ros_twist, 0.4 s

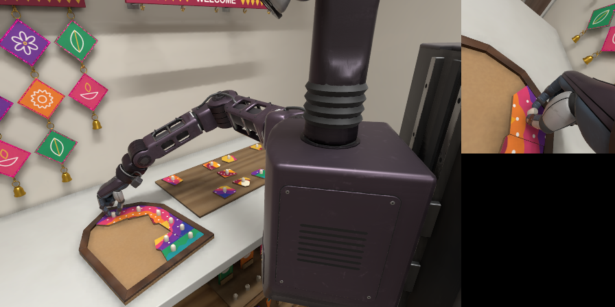R 589 -220 789, 4 1 -100, 92 40 5, 3, tips 13 28 104, 13 50 105, 6 36 61, -8 34 54, -18 33 48. Base. Camera 89 328 1255, 23 -88 -40, -97 -24 -3

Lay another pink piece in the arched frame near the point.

twist: {linear: {x: -0.001, y: 0.000, z: -0.003}, angular: {x: 0.00, y: 0.00, z: 0.00}}
gripper: {position: 0.004}
thumb: {thumb_x: 0.000, thumb_y: -0.007, thumb_z: 0.002}
index: {index_x: 0.000, index_y: 0.007, index_z: 0.002}
middle: {middle_x: 0.000, middle_y: 0.000, middle_z: 0.001}
ring: {ring_x: 0.000, ring_y: 0.000, ring_z: 0.000}
little: {little_x: 0.000, little_y: 0.000, little_z: 0.000}
cmd_vel: {linear: {x: 0.000, y: 0.000}, angular: {z: 0.000}}
